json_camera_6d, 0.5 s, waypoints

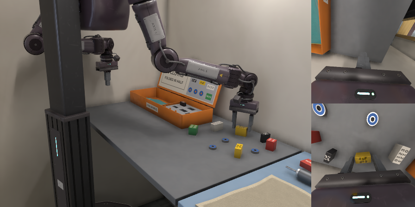R 373 102 1205, -1 96 29, -84 -17 52, 57. L -260 -110 1509, 0 96 29, -76 18 -63, 0. Base. Camera 1278, 1 -96 -29
{"right": {"position": [0.373, 0.102, 1.205], "rotation": [-0.548, 0.236, -0.802, -0.836, -0.167, 0.522], "gripper": 0.057}, "left": {"position": [-0.260, -0.110, 1.509], "rotation": [0.655, 0.220, -0.723, -0.756, 0.184, -0.629], "gripper": 0.000}, "base": [0.000, 0.000, 0.000]}

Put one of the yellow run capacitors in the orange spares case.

{"right": {"position": [0.373, 0.102, 1.205], "rotation": [-0.549, 0.235, -0.802, -0.836, -0.160, 0.525], "gripper": 0.049}, "left": {"position": [-0.260, -0.110, 1.510], "rotation": [0.655, 0.218, -0.723, -0.756, 0.188, -0.627], "gripper": 0.003}, "base": [0.000, 0.000, 0.000]}
